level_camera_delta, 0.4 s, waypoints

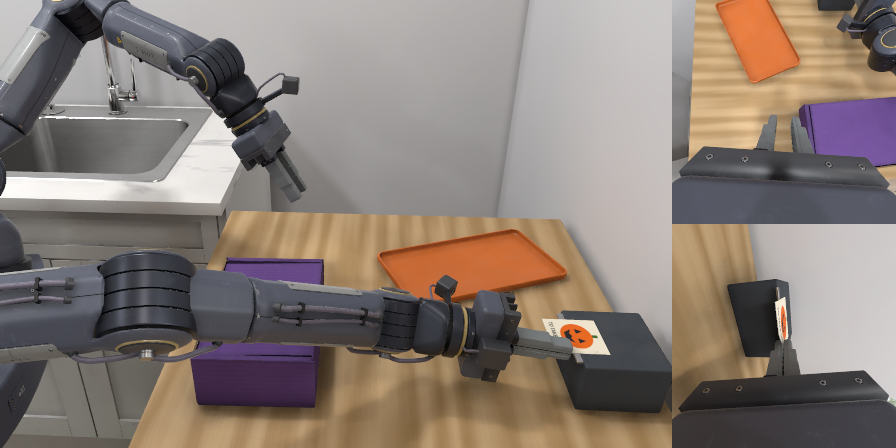R 291 518 606, 99 16 -5, 16 -99 -1, 0. L -64 421 874, 52 85 -11, -20 -1 -98, 20. Base. Camera 596, 0 48 88, 100 0 0

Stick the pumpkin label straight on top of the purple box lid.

R501496501489500500500 L500500500500500500500 B500500500
